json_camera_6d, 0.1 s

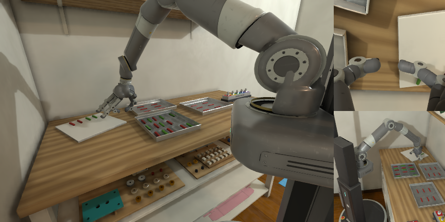R -259 3 893, -22 87 44, -72 16 -68, 30, tips 0 -28 158, 30 125 157, 0 25 160, -30 124 157. Base. Camera 332, -3 -95 -32
{"arm": {"position": [-0.259, 0.003, 0.893], "rotation": [0.657, 0.468, -0.591, -0.720, 0.158, -0.676], "gripper": 0.030, "thumb": [0.000, -0.028, 0.158], "index": [0.030, 0.125, 0.157], "middle": [0.000, 0.025, 0.160], "ring": [-0.030, 0.124, 0.157]}, "base": [0.000, 0.000, 0.000]}

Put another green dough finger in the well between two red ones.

{"arm": {"position": [-0.323, 0.004, 0.898], "rotation": [0.705, 0.476, -0.525, -0.662, 0.175, -0.729], "gripper": 0.030, "thumb": [0.000, -0.027, 0.158], "index": [0.030, 0.124, 0.157], "middle": [0.000, 0.025, 0.160], "ring": [-0.030, 0.125, 0.157]}, "base": [0.000, 0.000, 0.000]}
